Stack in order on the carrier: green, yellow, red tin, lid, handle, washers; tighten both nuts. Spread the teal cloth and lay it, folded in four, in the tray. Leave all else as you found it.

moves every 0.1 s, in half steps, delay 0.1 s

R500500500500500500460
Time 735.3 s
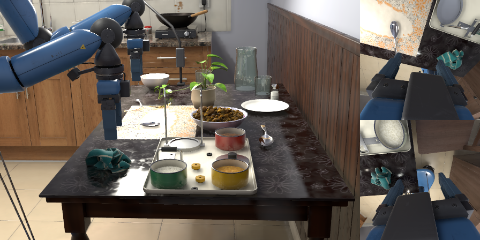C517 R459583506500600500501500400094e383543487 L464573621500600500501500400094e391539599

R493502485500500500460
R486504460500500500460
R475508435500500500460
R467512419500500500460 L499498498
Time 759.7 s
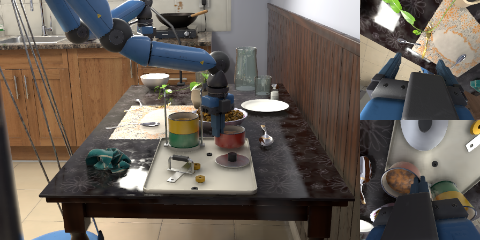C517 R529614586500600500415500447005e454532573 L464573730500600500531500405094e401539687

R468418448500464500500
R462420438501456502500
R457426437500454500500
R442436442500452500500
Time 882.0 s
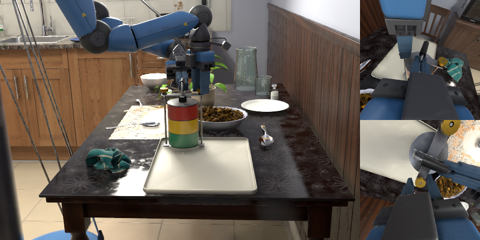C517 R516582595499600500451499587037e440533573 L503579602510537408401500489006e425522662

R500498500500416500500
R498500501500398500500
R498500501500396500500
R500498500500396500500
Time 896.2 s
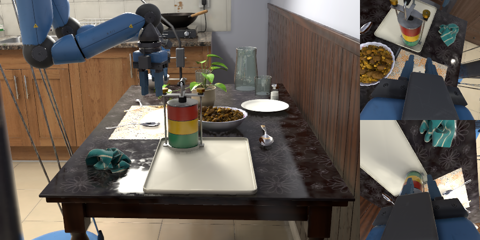C517 R478579579500600500409500541037e403540563 L480579642509570429401501488032e397536670

L434514587537502504500
L434514587535500505500
L434512587535500505500
L436512589535502505500
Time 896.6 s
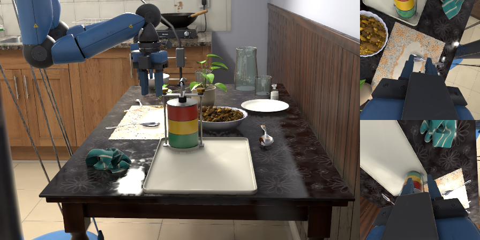C517 R478579579500600500409500541037e403540563 L466582661507586450401501488032e386539670

L437512590535502505500
L437512590538500505500
L436512589538500505500
L438510585537502504500
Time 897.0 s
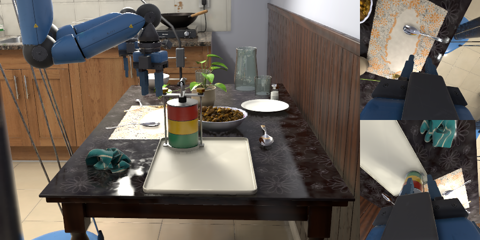C517 R478579579500600500409500541037e403540563 L452584680504597475401501488032e377540668

L442508581535502505500
L454506566527500504500
L468506547520500502500
L483504524513502503500
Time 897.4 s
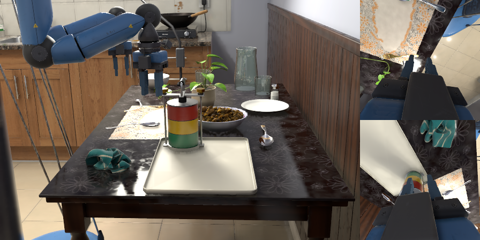C517 R478579579500600500409500541037e403540563 L440586696501600496401501488032e369540665

hold
hold
L500500500500500500500
hold
hold
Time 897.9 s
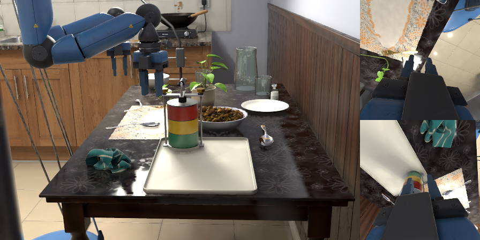C517 R478579579500600500409500541037e403540563 L439586698500600500401500489032e367540664

R500498500
hold
hold
R502500499
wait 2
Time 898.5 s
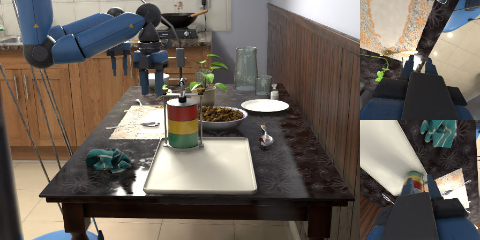C517 R479579579500600500409500541037e403540563 L439586698500600500401500489032e367540664

B498500498
B490499494
B480497487
B469495480
